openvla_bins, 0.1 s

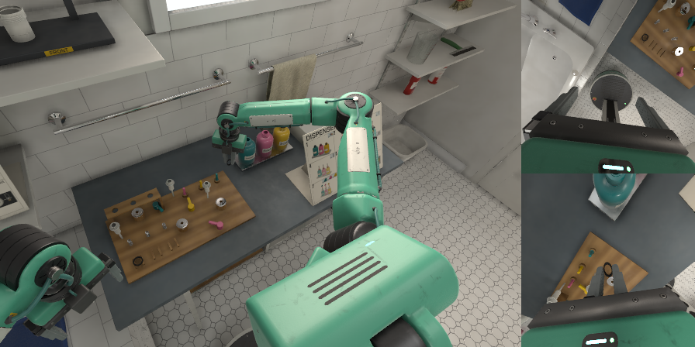R -115 -50 1053, -9 63 77, 98 20 -5, 16. L -316 240 528, -8 63 77, 54 -63 56, 110. Base. Camera 957, 8 -63 -78

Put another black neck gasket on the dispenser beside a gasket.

139 114 135 129 122 119 35 128 128 128 128 128 128 255 128 128 128
